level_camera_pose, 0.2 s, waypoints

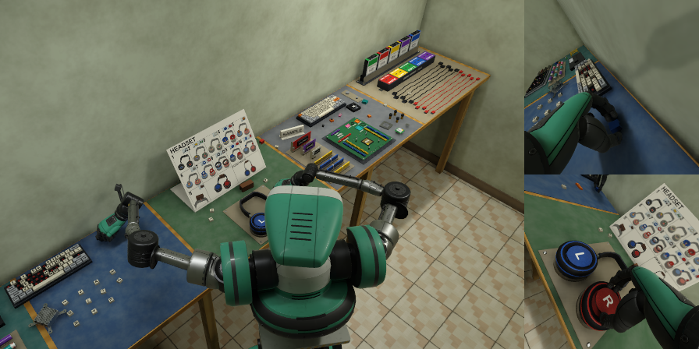R 79 1360 1229, 1 100 0, -96 0 29, 47, tips 14 15 124, 24 77 126, 6 77 126, -10 41 62, -21 40 56. L -625 1406 1102, -17 97 14, 82 6 57, 28, tips 15 -25 125, 24 -68 125, 6 -69 125, -10 -40 66, -21 -39 59. Base. Camera 1426, 0 70 72, 100 0 0
R520840557501600500404500529047t500500500i500500500m500500500r500500500l500500500 L344851525483597514582506557028t500500500i500500500m500500500r500500500l500500500 B500500500

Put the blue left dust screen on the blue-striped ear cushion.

R520840557501600500404500529046t500499500i500499500m500499500 L344852525483597514582506557017t500494500i500505500m500505500
